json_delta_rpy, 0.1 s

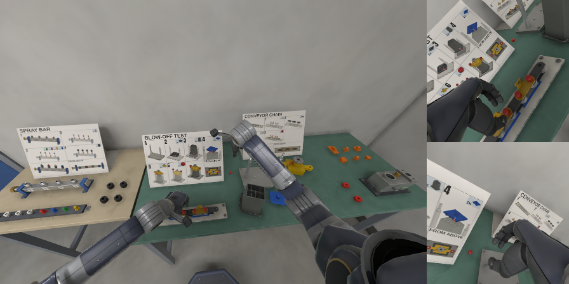R 577 -165 237, 0 0 -100, 94 -33 0, 26, tips 15 26 124, 24 67 126, 6 67 125, -10 41 66, -22 39 59. L 399 100 79, 0 0 -100, -92 39 0, 25, tips 15 -27 124, 24 -66 125, 6 -67 125, -10 -40 66, -22 -39 59. Base. Camera 116 -9 736, 73 -8 -67, -11 -99 0

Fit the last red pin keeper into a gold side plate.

{"right": {"position": {"x": 1.2, "y": 0.0, "z": -6.4}}, "left": {"position": {"x": 0.7, "y": 5.4, "z": 3.6}, "grip": 0.27}}
